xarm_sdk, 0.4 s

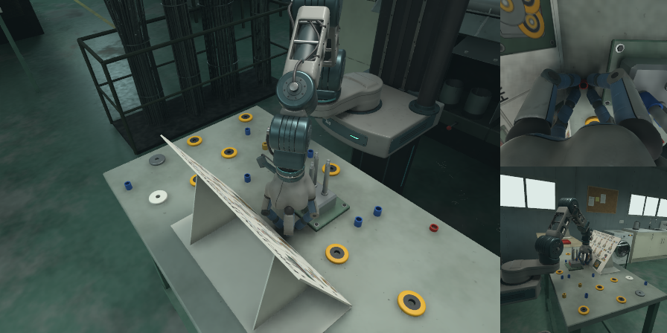R 543 212 872, 0 1 -100, -72 69 0, 23, tips 0 -21 157, 22 0 157, 0 22 157, -21 0 158. Base. Camera 894 598 1503, -41 -64 -65, -80 59 -6
arm.set_servo_cartesian([542.9, 211.9, 871.7, 179.8, 0.4, -133.7])
arm.set_gripper_position(124)
arm.move_thumb(0.0, -20.8, 157.3)
arm.move_index(21.6, 0.0, 157.1)
arm.move_middle(0.0, 21.6, 157.2)
arm.move_ring(-21.2, 0.0, 157.5)
base.move(0.0, 0.0, 0.0)

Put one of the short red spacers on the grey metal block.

arm.set_servo_cartesian([543.0, 210.5, 865.6, 179.8, 0.4, -133.7])
arm.set_gripper_position(72)
arm.move_thumb(0.0, -17.0, 156.2)
arm.move_index(16.5, 0.0, 156.0)
arm.move_middle(0.0, 16.6, 156.2)
arm.move_ring(-15.5, 0.0, 156.4)
base.move(0.1, 0.0, 0.0)
